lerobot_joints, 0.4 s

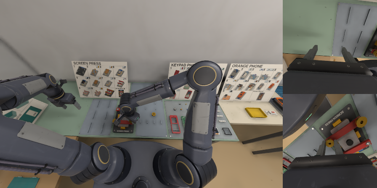R joints -21 49 41 111 -49 60 -57, 290 79 69, 0 0 -100, 51 86 0, 27. L joints 25 6 -10 103 -18 61 -27, 336 455 141, -1 0 -100, 0 -100 0, 82. Torso joints 481. Base. Camera 48 4 664, 62 2 -79, 3 -100 0
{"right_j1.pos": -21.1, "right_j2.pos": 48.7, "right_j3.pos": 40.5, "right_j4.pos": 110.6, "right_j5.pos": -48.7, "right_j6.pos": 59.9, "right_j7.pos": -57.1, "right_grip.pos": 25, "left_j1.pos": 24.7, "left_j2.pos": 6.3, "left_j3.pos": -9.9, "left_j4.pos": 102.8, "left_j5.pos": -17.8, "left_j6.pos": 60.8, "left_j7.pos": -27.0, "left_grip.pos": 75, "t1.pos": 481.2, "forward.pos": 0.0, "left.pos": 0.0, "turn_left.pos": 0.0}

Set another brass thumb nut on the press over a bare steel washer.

{"right_j1.pos": -29.6, "right_j2.pos": 45.1, "right_j3.pos": 28.9, "right_j4.pos": 110.2, "right_j5.pos": -40.3, "right_j6.pos": 54.8, "right_j7.pos": -7.9, "right_grip.pos": 19, "left_j1.pos": 24.7, "left_j2.pos": 6.3, "left_j3.pos": -9.9, "left_j4.pos": 102.7, "left_j5.pos": -17.8, "left_j6.pos": 60.9, "left_j7.pos": -27.0, "left_grip.pos": 75, "t1.pos": 480.7, "forward.pos": 0.0, "left.pos": 0.0, "turn_left.pos": 0.0}
